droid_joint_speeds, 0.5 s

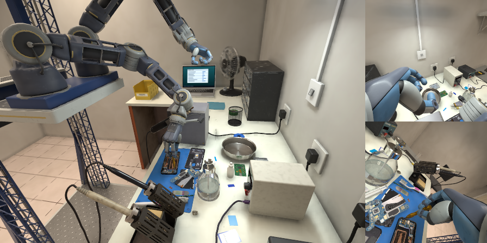R joints -58 100 -62 87 48 58 99, 643 -101 100, -4 -12 -99, -25 -96 13, 0, tips 15 36 103, 20 46 105, 3 48 105, -9 32 49. L joints 28 39 9 112 -90 -43 96, 723 155 389, 0 -71 -71, -100 0 0, 14, tips 14 -21 91, 14 -58 92, 5 -36 62, -9 -34 55. Torso joints 723. Camera 813 -630 516, -21 87 -45, 98 20 -6

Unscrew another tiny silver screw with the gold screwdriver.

[0.00, 0.00, 0.00, 0.01, 0.00, -0.01, -0.01, 1.00, 0.000, 0.000, 0.000, 0.000, 0.000, 0.000, 0.000, 0.000, 0.000, 0.000, 0.000, 0.000, 0.00, 0.00, 0.00, 0.00, 0.00, 0.00, 0.00, 0.82, 0.000, 0.000, 0.000, 0.000, 0.000, 0.000, 0.000, 0.000, 0.000, 0.000, 0.000, 0.000, 0.000]
